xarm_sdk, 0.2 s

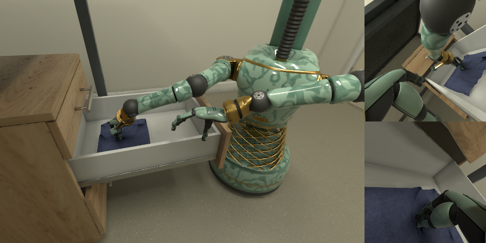R 424 -470 330, 0 -2 -100, -23 -97 1, 0, tips 11 34 106, 21 41 105, 3 41 106. L 422 -171 483, 22 -39 -89, -43 78 -45, 81, tips 13 10 103, 18 -89 104, 3 -89 105. Camera 804 -10 820, -73 -36 -59, -47 88 4
right.set_servo_cartesian([423.6, -470.1, 330.2, 179.2, -0.3, -13.4])
right.set_gripper_position(0)
right.move_thumb(11.0, 34.1, 105.7)
right.move_index(20.6, 40.7, 105.1)
right.move_middle(2.5, 41.3, 106.2)
left.set_servo_cartesian([421.9, -170.9, 482.5, -153.2, 0.0, -151.0])
left.set_gripper_position(850)
left.move_thumb(12.7, 10.3, 103.3)
left.move_index(17.8, -89.0, 104.3)
left.move_middle(3.5, -89.5, 105.3)

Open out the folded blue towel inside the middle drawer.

right.set_servo_cartesian([421.0, -470.6, 346.0, 179.1, -0.4, -13.4])
right.move_thumb(14.5, 51.4, 99.8)
right.move_index(16.7, 31.7, 101.1)
right.move_middle(3.7, 35.1, 103.1)
left.set_servo_cartesian([421.6, -170.6, 483.0, -153.2, 0.0, -151.0])
